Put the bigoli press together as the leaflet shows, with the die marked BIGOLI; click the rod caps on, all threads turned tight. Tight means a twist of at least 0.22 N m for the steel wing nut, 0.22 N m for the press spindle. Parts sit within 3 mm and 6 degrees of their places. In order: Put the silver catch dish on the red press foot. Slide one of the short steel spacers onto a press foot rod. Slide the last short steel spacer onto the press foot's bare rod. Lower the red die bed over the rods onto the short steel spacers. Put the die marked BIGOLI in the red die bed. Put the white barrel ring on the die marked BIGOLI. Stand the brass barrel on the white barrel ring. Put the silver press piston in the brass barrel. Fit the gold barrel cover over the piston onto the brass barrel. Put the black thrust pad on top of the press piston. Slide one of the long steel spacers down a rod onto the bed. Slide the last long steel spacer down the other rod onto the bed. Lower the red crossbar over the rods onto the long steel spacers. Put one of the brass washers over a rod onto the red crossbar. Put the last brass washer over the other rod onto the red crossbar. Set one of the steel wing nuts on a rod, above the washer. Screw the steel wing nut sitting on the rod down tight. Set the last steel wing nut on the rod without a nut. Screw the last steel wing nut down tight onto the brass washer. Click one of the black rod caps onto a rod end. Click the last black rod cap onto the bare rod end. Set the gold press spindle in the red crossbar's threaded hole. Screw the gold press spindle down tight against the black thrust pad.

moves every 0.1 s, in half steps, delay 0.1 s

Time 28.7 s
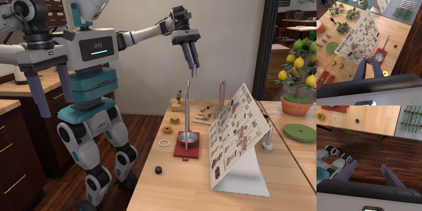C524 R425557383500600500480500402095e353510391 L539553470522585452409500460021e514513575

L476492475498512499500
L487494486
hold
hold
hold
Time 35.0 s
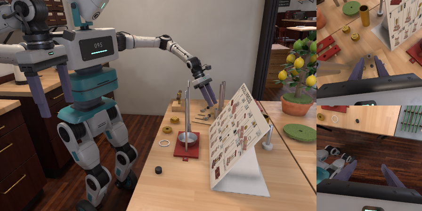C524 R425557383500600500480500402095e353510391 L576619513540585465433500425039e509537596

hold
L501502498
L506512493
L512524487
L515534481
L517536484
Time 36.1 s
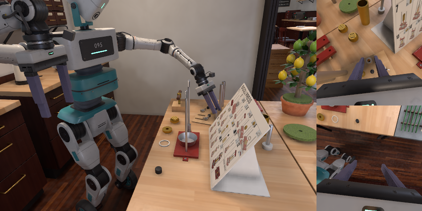C524 R425557383500600500480500402095e353510391 L580628508540585465433500426039e512542588

L502500501500498500461
hold
L500500500
hold
hold
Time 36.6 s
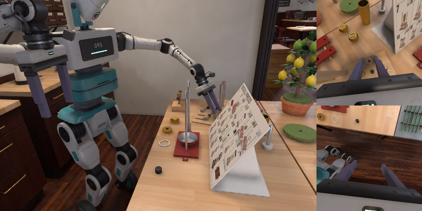C524 R425557383500600500480500402095e353510391 L580628508540585465434500425034e512542587

hold
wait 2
L500488500
L500476500
L501468498
L499464498
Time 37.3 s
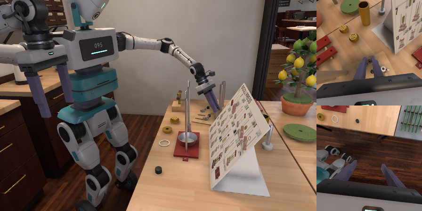C524 R425557383500600500480500402095e353510391 L580626508540585465434500425021e512541588

L493448488500502500500
L483432477500504500500e503468503
L471416459500506500500
L463410445500508500500
L459408437499508502500
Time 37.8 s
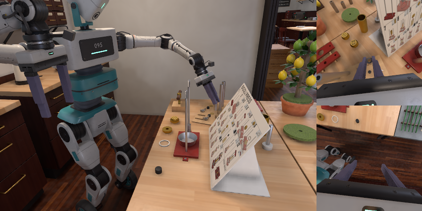C524 R425557383500600500480500402095e353510391 L577610503539585464432500427021e512535590

L457406437499508502500
L457406437500508500500
L457406437500508500500e507458467
L457406437500508500500
L457406437500508500500
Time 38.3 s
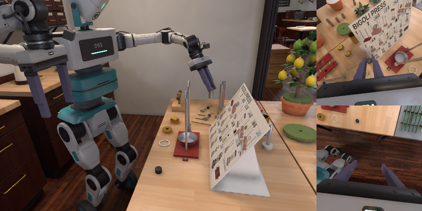C524 R425557383500600500480500402095e353510391 L565584486536585461427500432021e514526582

L456412432500510500500
L453418428500510500500
L447430420498510499500e500462436
L440444414498510499500e497466433
L436458406498512499500e493472424
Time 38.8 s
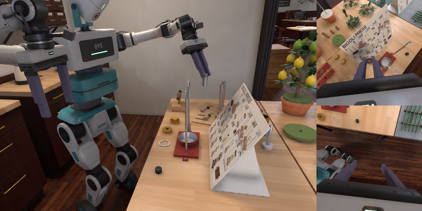C524 R425557383500600500480500402095e353510391 L552562467532585458421500439021e515515567

L434470404500512500500e488480418
L436474405500512500500e483482417
L437478409498512499500e480486420
L448482424498510499500e480490435
L460486442498508499500e481490445
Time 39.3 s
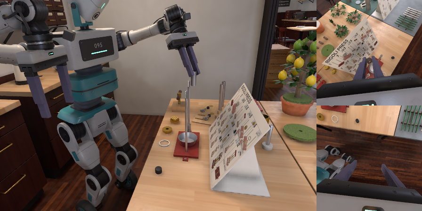C524 R425557383500600500480500402095e353510391 L534553441527585455415500448021e511509545

L471490459498506499500
L479492470500504500500
L488496484
L495498495
L502500501498502499500
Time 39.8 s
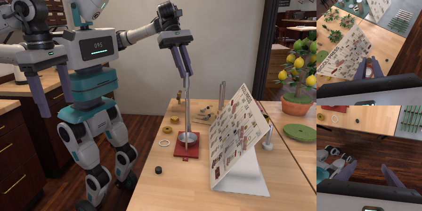C524 R425557383500600500480500402095e353510391 L527551430525585454412500452021e507508535

hold
L499500502500500500500
hold
L500500500
L500508500
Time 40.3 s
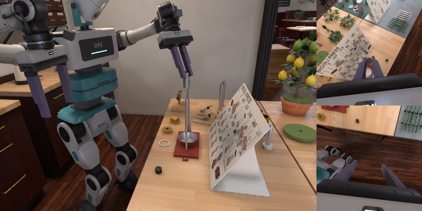C524 R425557383500600500480500402095e353510391 L527551430525585453412500453021e508508535

L500516500
L500516500
L500512500
L500514500
L500520500
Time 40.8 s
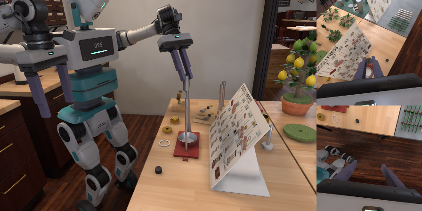C524 R425557383500600500480500402095e353510391 L527554430525585453412500453021e508510535

L500540500
L500558500
L500572500e508528502
L500578500
L499582502
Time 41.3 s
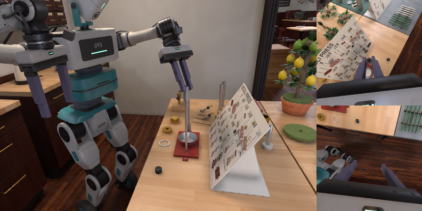C524 R425557383500600500480500402095e353510391 L527567430525585453412500452021e510515536

L499582502
L500580500
L500580500e502536494
L498580499e500532494
L499580502
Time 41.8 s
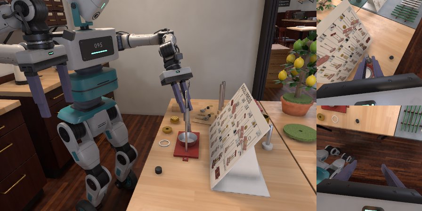C524 R425557383500600500480500402095e353510391 L527589430525585454412500452021e511526536

L499582502
L500580500
L500582500
L500580500e491540487
L498570499e490532489
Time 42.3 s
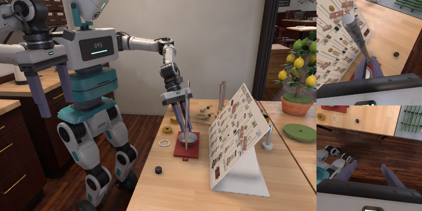C524 R425557383500600500480500402095e353510391 L527612430525585454412500452021e510538535

L499560502501500498500e491526494
L499542502
L500524500
hold
hold
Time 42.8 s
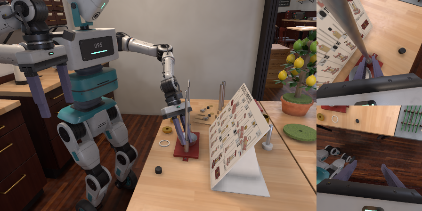C524 R425557383500600500480500402095e353510391 L527626430526585454412501452021e508545532

L500500500
hold
L500500500500500500516
hold
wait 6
L496488507
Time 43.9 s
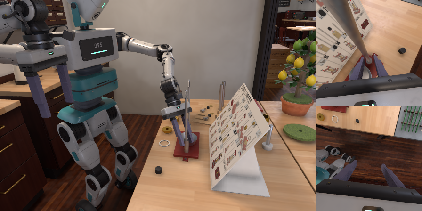C524 R425557383500600500480500402095e353510391 L527627430526585454412501452037e508545532

L492476514
L491466520
L485462527500498500500
L474464545500488500500
L464472565500476500500
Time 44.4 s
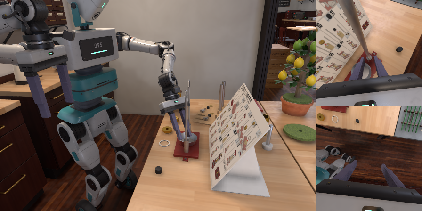C524 R425557383500600500480500402095e353510391 L524620434526585454412501452037e511541538

L470478589500464500500e516482548
L483482611500454500500
L501486622498448499500
L515486622498446499533
L527486623500446500500e507494560
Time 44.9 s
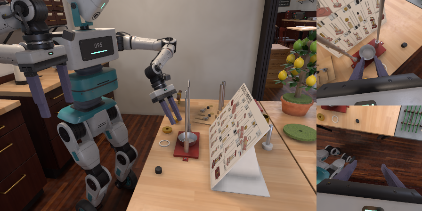C524 R425557383500600500480500402095e353510391 L519613460541584464434500425037e515538553

L536486623501446498500e505488559
L540486624501446498500
L540486622501446498500
L538486624502446499500
L538486624503448497500e493490558
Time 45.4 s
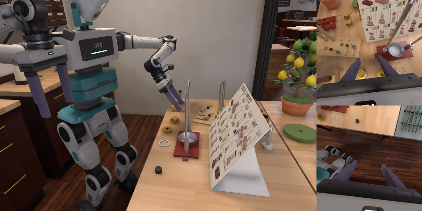C524 R425557383500600500480500402095e353510391 L527609493555583487478499402070e516537571

L538486624503448497500e490488560
L537486626502446499500e487488565
L536484623502446499500
L534484623503448497500
L532486622503448497500
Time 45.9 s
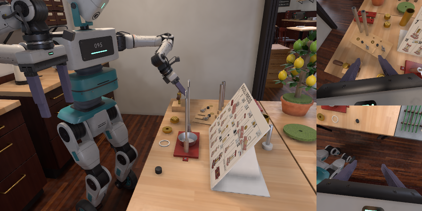C524 R425557383500600500480500402095e353510391 L537604527556582516527500404070e512534589

L532486622502448499500
L532484622502448499500e474490553
L530484622503448497500e475484547
L528482619503448497500
L529482617502448499500
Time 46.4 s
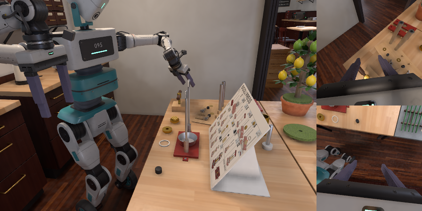C524 R425557383500600500480500402095e353510391 L546600560543580542570500428070e505532605

L528484619502448499500
L527486617504448499500
L525484616504450499500
L525482616505452497500
L521482617507452498500e491492512
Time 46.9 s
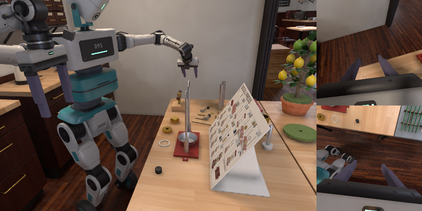C524 R425557383500600500480500402095e353510391 L553596592518579559595500470070e499531614

L516480618509454498500
L510478619511460499500
L502480618513464499500
L495476619516466500500
L490474617518470503500
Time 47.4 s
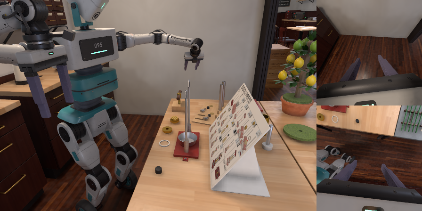C524 R425557383500600500480500402095e353510391 L556591625492574567599500512070e497530616

L486476606518478503500
L485478589518484503500
L487484565514490504500
L492490539508494502500
L497494520
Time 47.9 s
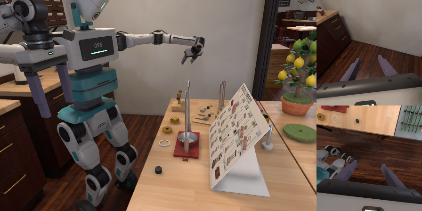C524 R425557383500600500480500402095e353510391 L552585651474563573594500533070e497531616

L500498506502500501500
L500500500502500501500
hold
B501500500
B508500502
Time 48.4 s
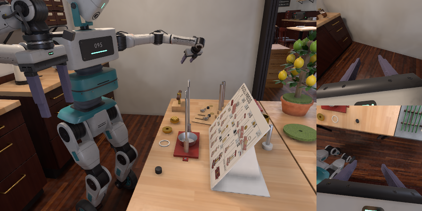C524 R425557383500600500480500402095e353510391 L552584654473562574594500534070e497531616

B521500507
B535500512
B547501515
B555501517
B559501518
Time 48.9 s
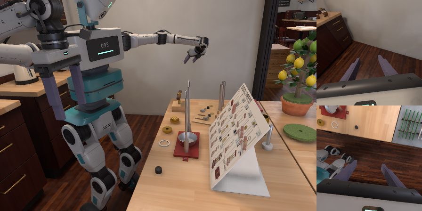C524 R441557377500600500483500401095e368510382 L559584651471562573593500537070e505531612

B558501519
B553501517
B544501514
B532500510
B517500506
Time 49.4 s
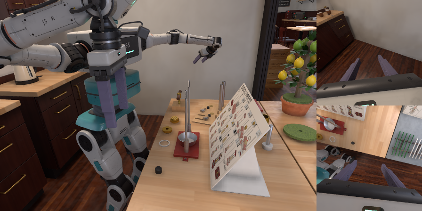C524 R476557365500600500489500401095e403510365 L576584646466561571590500543070e525531603

B505500500
B499500489
B498500476
R499502498 L503500497 B500500463
R499502498500502500500 L503500495 B501500452
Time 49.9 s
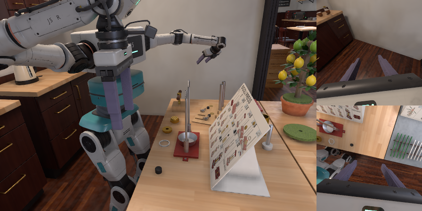C524 R476557362500600500487500401095e404510364 L583584641468562572591500541070e531531599

L503500497 B501500442
R498500499 B500500435
L501498498 B500500429
B500500426
B500500426
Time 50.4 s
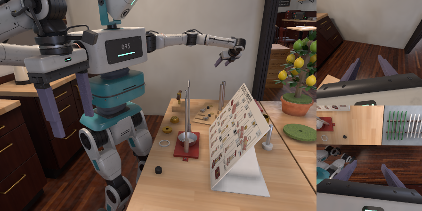C524 R444557356500600500464500407095e374510375 L612584604485562577598500519070e552531575

B500500428
B500500432
B500500438
B500500447
B500500458
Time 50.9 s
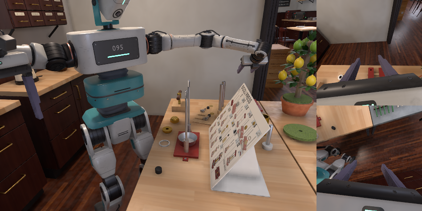C524 R407557359500600500441500419095e344510396 L634584553506561579600500493070e568531541

L501502502 B500500470
R502498501 L501502504 B500500483
R504498499 L498500506
L499500504
hold
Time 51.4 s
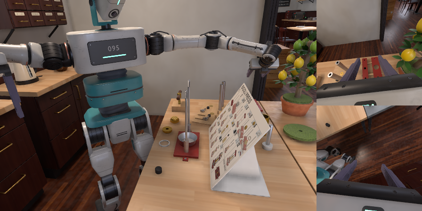C524 R394557363500600500433500426095e335510405 L639584534514561578598500483070e572531529

hold
hold
R500502500 L500502500
R500510500e500510500 L500512500e500510500
R500524500e500526500 L500524500e500526500
R500538500e500538500 L500536500e500538500
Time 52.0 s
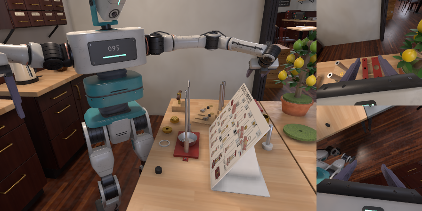C524 R394558363500600500433500426095e335510405 L639585534513562578599500483070e572532529

R500548500e498544499 L500548500e500542500
R500548500e498542501 L500550500e501540498
R500546500e499542502 L500546500e501540498
R500542500e500544500 L500540500e500544500
R500542500e500544500 L500542500e499544502
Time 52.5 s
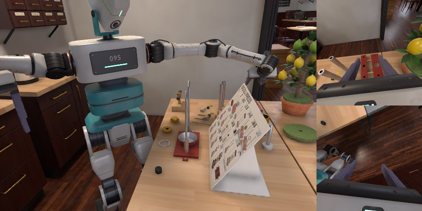C524 R394570363500600500433500426095e335522405 L639598534513561578599500483070e572543529

R500544500e500542500 L500544500e500544500
R500540500e500542500 L500540500e500542500
R500538500e500540500 L500538500e500540500
R500540500e500540500 L500540500e500540500
R500540500e500540500 L500540500e500540500
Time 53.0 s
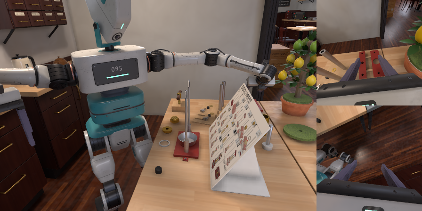C524 R394581363500600500433500426095e335533405 L639609534513561578599500483070e572555529

R500532500e500538500 L500534500e499538502
R500518500e502528501 L500520500e499530502
R500506500
hold
hold
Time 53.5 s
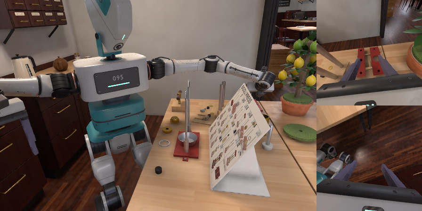C524 R394588363500600500433500426095e336542405 L639616534514562578599500483070e572563529

hold
hold
L511516499
L521534497
L530550496
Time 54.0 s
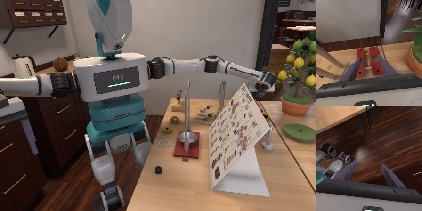C524 R394588363500600500433500426095e336541405 L640618534513561578599500483070e572563528

L535556495
L530548496
L520532495
L511516497
hold
